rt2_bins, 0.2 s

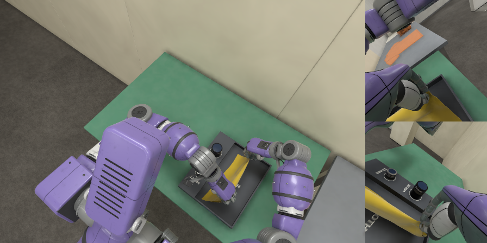R 578 -204 111, 0 0 -100, 1 100 0, 0, tips 17 43 122, 21 56 124, 4 43 124, -12 47 121. L 373 -187 108, 0 0 -100, 0 100 0, 0, tips 16 -58 119, 20 -69 125, 4 -70 124, -13 -67 121. Base. Camera 164 -185 1041, 36 29 -89, 61 -79 -1

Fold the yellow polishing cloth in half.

0 127 114 115 128 128 128 255 128 128 128 128 128 128 128 128 128 128 128 128 128 113 116 128 128 128 255 128 128 128 128 128 128 128 128 128 128 128 128 128 128 128
